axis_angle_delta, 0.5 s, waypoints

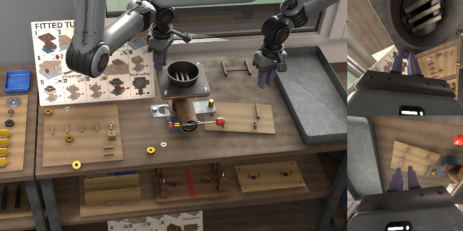R 98 -272 998, 0 0 -100, -24 97 0, 18. L 236 59 1002, 1 1 -100, -81 59 -1, 18. Base. Camera -1114 289 2075, 71 -15 -69, -17 -98 4

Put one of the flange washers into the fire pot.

right position: 0.1 0.0 0.0; rotation: -0.72 -0.70 0.04 0.2
left position: 0.0 0.0 -0.6; rotation: -0.67 0.70 -0.25 0.8; gripper: 2.8
base: -0.1 0.0 0.0
